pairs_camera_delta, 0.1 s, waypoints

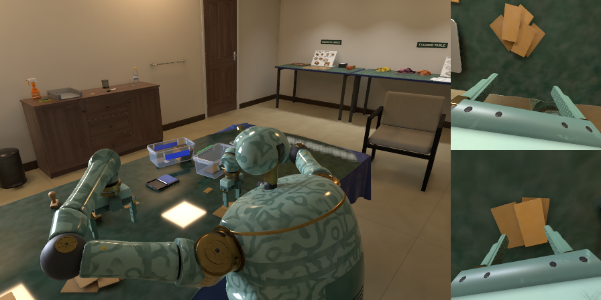R 31 226 1401, 2 92 39, 64 -31 70, 75. L -335 233 948, 1 93 38, 75 -26 61, 110. Base. Camera 800, -1 -93 -38

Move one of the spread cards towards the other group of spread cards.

R: position x=+10 y=+19 z=+14 | L: position x=+0 y=+0 z=+0 | base forward=+0 left=-1 turn_left=+0.0
